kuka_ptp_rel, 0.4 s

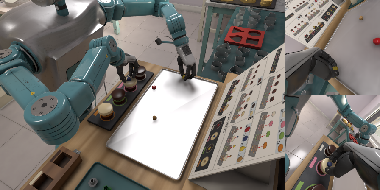R joints 109 24 -87 131 76 -59 32, 352 44 873, 0 0 -100, 15 99 0, 27, tips 15 26 124, 21 68 126, 4 68 125. L joints 84 61 -68 120 64 -63 29, 540 207 820, 0 0 -100, -86 52 0, 11, tips 15 -33 124, 22 -59 126, 4 -59 125. Torso joints 148. Base. Camera 740 -489 1403, -37 61 -70, 88 47 -6

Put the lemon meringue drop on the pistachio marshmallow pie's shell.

R: PTP_REL {A1 1.90, A2 2.21, A3 2.68, A4 -0.34, A5 4.97, A6 -1.02, A7 -2.48}
R: GRIP(27.3)
L: PTP_REL {A1 4.05, A2 -0.36, A3 1.32, A4 0.21, A5 6.49, A6 -2.61, A7 -4.58}
L: GRIP(0.0)
L: SET_thumb({thumb_x 0.0, thumb_y 1.5, thumb_z 0.5})
L: SET_index({index_x -0.7, index_y -1.0, index_z 0.6})
